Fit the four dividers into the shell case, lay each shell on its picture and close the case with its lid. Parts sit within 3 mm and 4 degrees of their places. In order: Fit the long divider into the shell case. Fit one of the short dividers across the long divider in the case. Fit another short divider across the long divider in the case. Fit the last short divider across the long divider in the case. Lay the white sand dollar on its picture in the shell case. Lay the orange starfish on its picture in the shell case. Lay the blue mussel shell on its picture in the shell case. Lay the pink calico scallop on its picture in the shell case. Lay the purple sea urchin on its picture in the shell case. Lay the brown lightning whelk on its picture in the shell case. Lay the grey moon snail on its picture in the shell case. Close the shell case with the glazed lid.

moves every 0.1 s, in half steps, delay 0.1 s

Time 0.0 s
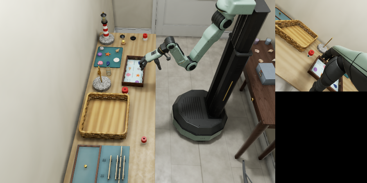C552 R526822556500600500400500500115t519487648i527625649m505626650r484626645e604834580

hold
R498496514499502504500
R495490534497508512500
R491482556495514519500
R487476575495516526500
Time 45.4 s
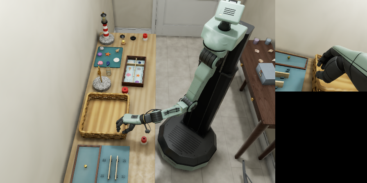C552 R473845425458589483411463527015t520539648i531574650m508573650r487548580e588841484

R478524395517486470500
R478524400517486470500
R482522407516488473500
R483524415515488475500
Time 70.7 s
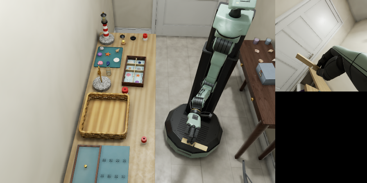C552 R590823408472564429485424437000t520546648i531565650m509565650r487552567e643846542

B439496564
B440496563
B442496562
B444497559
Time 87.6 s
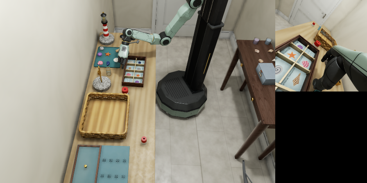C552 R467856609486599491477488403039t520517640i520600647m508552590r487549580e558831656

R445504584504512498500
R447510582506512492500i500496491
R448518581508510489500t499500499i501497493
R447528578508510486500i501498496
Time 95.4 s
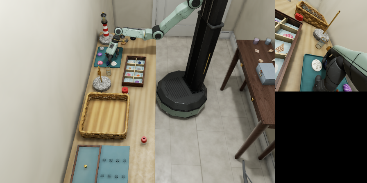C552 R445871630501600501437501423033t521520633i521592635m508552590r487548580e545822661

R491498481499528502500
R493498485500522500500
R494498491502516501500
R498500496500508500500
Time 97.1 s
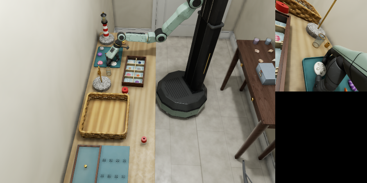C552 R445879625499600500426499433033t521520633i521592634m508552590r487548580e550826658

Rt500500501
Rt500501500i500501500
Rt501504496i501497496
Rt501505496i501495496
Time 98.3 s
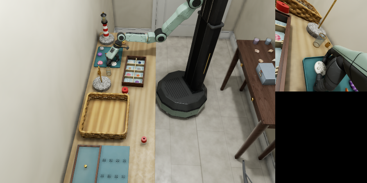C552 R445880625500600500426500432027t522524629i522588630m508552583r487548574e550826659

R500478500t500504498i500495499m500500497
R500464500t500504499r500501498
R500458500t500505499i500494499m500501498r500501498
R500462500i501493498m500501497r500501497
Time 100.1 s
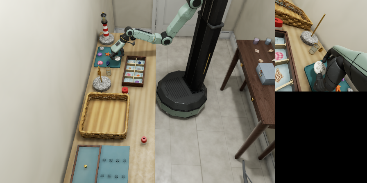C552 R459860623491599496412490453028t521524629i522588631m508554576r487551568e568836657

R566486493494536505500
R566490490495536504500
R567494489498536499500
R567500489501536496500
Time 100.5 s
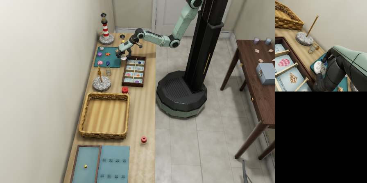C552 R475857621487599496402486483028t521524629i522588631m508554576r487551568e584842657

R564504489501534491500
R563508491502534487500
R561512490502534484500
R560520488502532484500
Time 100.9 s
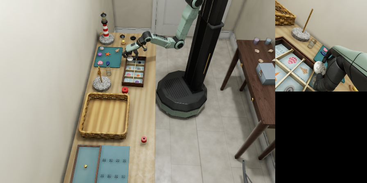C552 R489859619494600499401495509028t521524629i522588631m508554576r487551568e591843655

R556526490502530487500
R538536495503520490500
R517544497502508494500
R504532498
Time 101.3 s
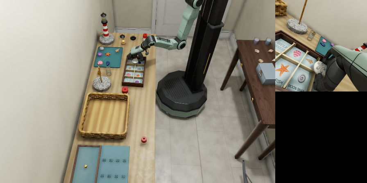C552 R496867618500600500402500522028t521524629i522588631m508554576r487551568e595844656

R498512499
hold
R500502500
hold
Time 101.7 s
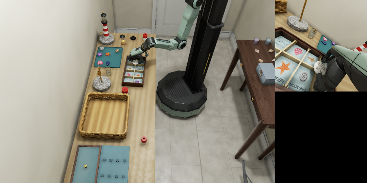C552 R496867618500600500402500521028t521524629i522588631m508554576r487551568e595844656

hold
hold
R502508501499504502500
R503516502499506502500
R503520502
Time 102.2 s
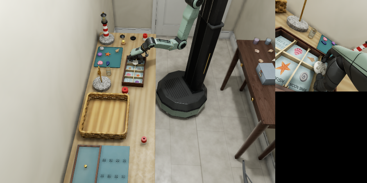C552 R496869618500600500403500524028t521524629i522588631m508554576r487551568e596844656

R502518501
hold
hold
hold
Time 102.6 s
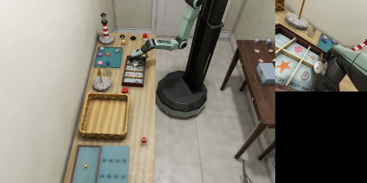C552 R497871619500600500403500524028t521524629i522588631m508554576r487551568e597845657

Rt501505499i501494498
Rt500502500i500498500
Rt500499500i500501500
hold
Rt500498500i500502500
Rt499496503i499504503m500499505r500498505
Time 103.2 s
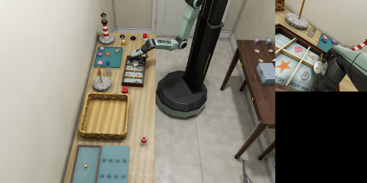C552 R497871619500600500403500524030t522523629i522590631m508554576r487551568e597845657

Rt499496504i499503504m500498509r500497507
Rt499498503i499502503m500498509r500498508
Rm500500507r500499506
R500490500r500500504
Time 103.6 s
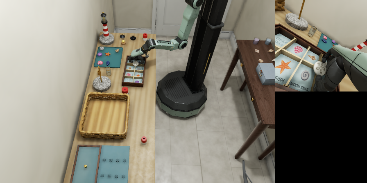C552 R497871619500600500403500524033t520520633i521593635m508552586r487548577e597845657

R500478500
R500464500m500500501
R500456500m500500501r500500501
R500456500
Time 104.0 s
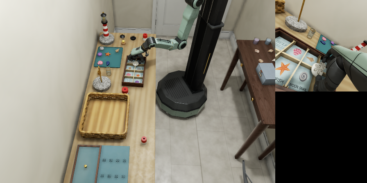C552 R497862619499600500403499524033t521520633i521593635m508553589r487548579e594844655

R500466500m500500501
R500482500
hold
R500498500
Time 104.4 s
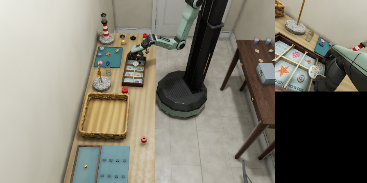C552 R497859619499600500403500524033t521520633i521593635m508553589r487548579e592844654

hold
hold
hold
Rt507515502i504494503
Rt508524500
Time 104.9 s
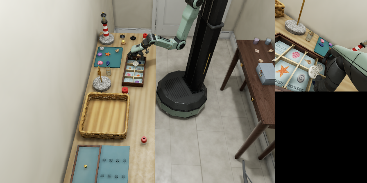C552 R497859619500600500403500524024t524528635i523590637m508553589r487548579e592844654

Rt508523500i504494503
Rt507522498i503497503
Ri502499503
Rt502509500i501502503
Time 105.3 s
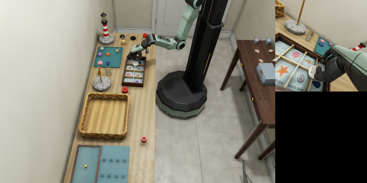C552 R497859619500600500403500524000t532553633i527586641m508553589r487548579e592844654

Rt498503502i500504503
Rt497500503i500504502
Rt497498504i500504502
Rt498498504i500504502
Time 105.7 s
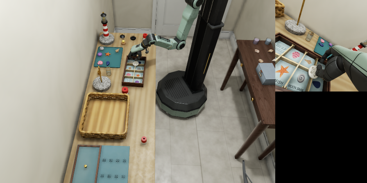C552 R497859619500600500403500524001t529553639i527593645m508553589r487548579e592844654

Rt499497504i500504502
Rt499498504i500504502
Rt500498504i500504502
R500500500502494501500t499497504i500504502
R502500501502486501500t499495504i500504501
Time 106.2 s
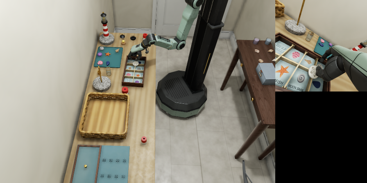C552 R497859619499600500402499522006t528550643i527598647m508553589r487548579e593844654

R503500502500476500500t499493504i500504501
R504502505500470500500t499493504i500504501
R504502505500468500500i500504501
R504500505498466499500t500497502i500504501
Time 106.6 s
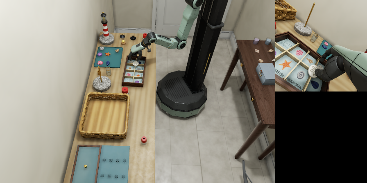C552 R498859619499600500400499498017t527542648i527603649m508553589r487548579e595844657

R502500504500466500500i500504501
R504502505500468500500i500504501
R504502505500468500500i500504501
R504502505500466500500i500504501
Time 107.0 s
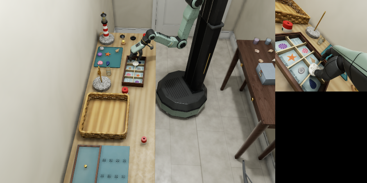C552 R498859620499600501403499475021t527541649i527609650m508553589r487548579e596845659

R504502505498466499500i500505500
R502502504498468499500i501505500
R502502504500468500500i501505500
R504502505500468500500i500503500
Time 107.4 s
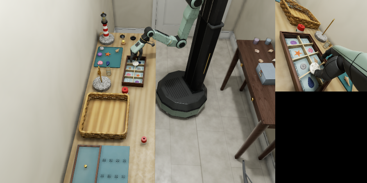C552 R499859621499600500414500448024t527541649i528616650m508553589r487548579e595845660

R502502504500476500500
R500502503500484500500
hold
hold
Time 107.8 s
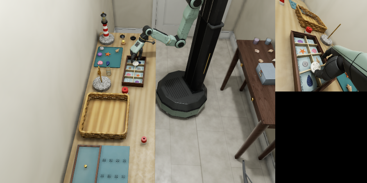C552 R499860622499600500420500440025t527541649i527616650m508553589r487548579e594844661

hold
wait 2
R503514500
R503526500498498499500
R502534501
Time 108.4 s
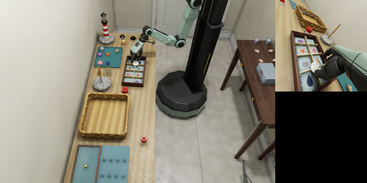C552 R500862622500600500420500440025t527541649i527616650m508553589r487548579e595845661

R502534501
R500526500
R500516500
R500510500
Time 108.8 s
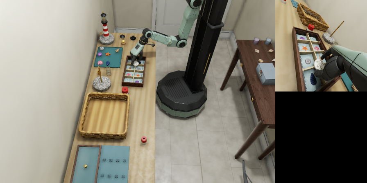C552 R500868622500600499421500439025t527541649i527616650m508553590r487548579e598845662

hold
hold
hold
Rt500507499i500496501
hold
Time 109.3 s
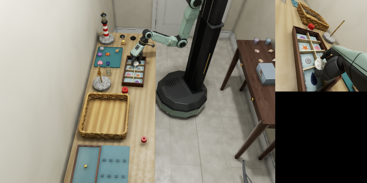C552 R500869622500600499421500439020t527544649i527614651m508553590r487548579e598845662

Rt500507498
Rt502507498i501497500
Rt502507498
Rt502507498
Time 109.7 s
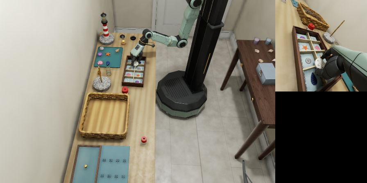C552 R500869622500600499421500439018t528547648i528615650m508553590r487548579e598845662

Rt501507498i500496501
Rt501507498
hold
hold
